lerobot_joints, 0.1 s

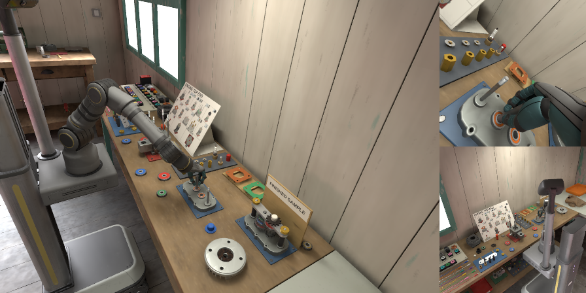R joints 48 32 -7 96 56 41 -91, 432 -336 63, 3 0 -100, 100 -3 3, 4, tips 13 32 104, 20 48 105, 5 49 105. Torso joints 460. Base. Camera 29 -1051 726, 50 70 -51, 84 -53 8
{"j1.pos": 47.5, "j2.pos": 31.6, "j3.pos": -6.9, "j4.pos": 95.5, "j5.pos": 56.1, "j6.pos": 41.0, "j7.pos": -91.2, "grip.pos": 5, "thumb_x.pos": 13.2, "thumb_y.pos": 32.4, "thumb_z.pos": 104.4, "index_x.pos": 20.3, "index_y.pos": 48.3, "index_z.pos": 104.7, "middle_x.pos": 4.9, "middle_y.pos": 49.4, "middle_z.pos": 104.7, "t1.pos": 460.3, "forward.pos": 0.0, "left.pos": 0.0, "turn_left.pos": 0.0}

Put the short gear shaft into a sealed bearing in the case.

{"j1.pos": 47.5, "j2.pos": 31.6, "j3.pos": -6.9, "j4.pos": 95.5, "j5.pos": 56.0, "j6.pos": 41.0, "j7.pos": -91.2, "grip.pos": 0, "thumb_x.pos": 12.2, "thumb_y.pos": 38.4, "thumb_z.pos": 102.4, "index_x.pos": 18.8, "index_y.pos": 44.7, "index_z.pos": 103.4, "middle_x.pos": 4.9, "middle_y.pos": 45.4, "middle_z.pos": 102.7, "t1.pos": 460.2, "forward.pos": -0.1, "left.pos": 0.0, "turn_left.pos": 0.0}
